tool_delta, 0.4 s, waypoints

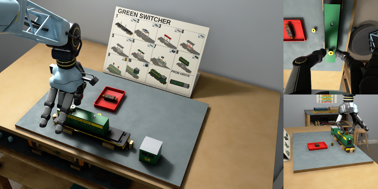R -204 726 754, 0 100 1, -39 1 -92, 25, tips 0 -25 176, 30 125 157, 0 23 178, -30 123 159. Camera 857, 3 66 75, 100 -5 0

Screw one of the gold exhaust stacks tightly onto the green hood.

R499500500500500496501t500500500i500500500m500500500r500503498
